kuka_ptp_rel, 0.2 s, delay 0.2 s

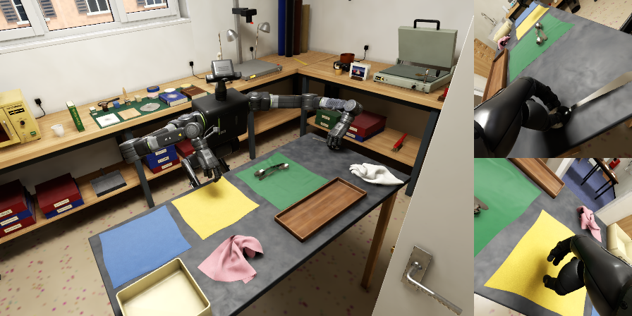R joints 108 78 -76 132 80 -86 53, 410 -296 83, -9 0 -100, 100 0 -9, 26, tips 15 26 124, 23 67 125, 6 67 125, -10 40 66, -21 39 60. L joints 90 57 -67 64 116 -96 -81, 536 375 17, 0 0 -100, 3 100 0, 8, tips 15 -35 125, 24 -58 125, 7 -58 125, -10 -40 66, -21 -39 59. Torso joints 176. Base. Camera 1325 -757 823, -71 46 -54, 58 81 -8

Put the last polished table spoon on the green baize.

R: GRIP(26.2)
L: GRIP(0.0)
L: SET_thumb({thumb_x 0.0, thumb_y -2.3, thumb_z -1.2})
L: SET_index({index_x -0.2, index_y 1.9, index_z -0.1})
L: SET_middle({middle_x -0.5, middle_y 3.5, middle_z -0.4})
